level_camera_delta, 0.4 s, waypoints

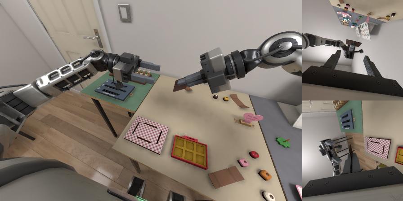R 104 203 275, -78 58 24, 56 82 -15, 2. L 10 184 304, 95 9 -28, 29 -2 96, 70. Base. Head 17 46. Camera 1272, 0 72 69, 100 0 0

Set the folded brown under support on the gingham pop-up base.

R501500500500500500498 L500500500500500500500 B501500597
